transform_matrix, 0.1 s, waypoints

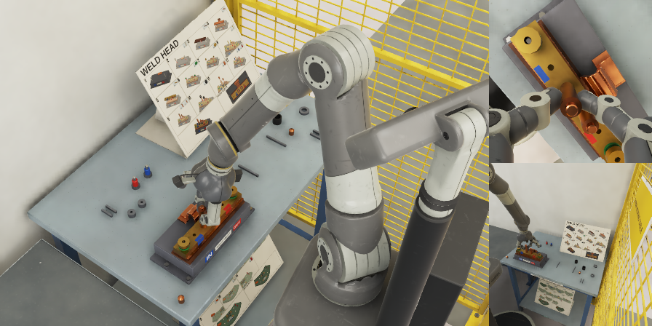R 458 -87 138, 21 11 -97, 68 -73 7, 12, tips 0 -20 175, 30 94 176, 0 15 177, -30 95 176. Camera -69 748 1446, 29 -59 -75, -89 -45 0
matrix: 0.704 0.677 0.214 0.458 0.672 -0.733 0.110 -0.087 0.231 0.067 -0.971 0.138; gripper: 0.012; thumb: 0.000 -0.020 0.175; index: 0.030 0.094 0.176; middle: 0.000 0.015 0.177; ring: -0.030 0.095 0.176

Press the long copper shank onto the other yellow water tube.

matrix: 0.696 0.683 0.222 0.458 0.677 -0.727 0.115 -0.088 0.240 0.071 -0.968 0.139; gripper: 0.000; thumb: 0.000 -0.017 0.174; index: 0.030 0.095 0.176; middle: 0.000 0.009 0.175; ring: -0.030 0.094 0.176
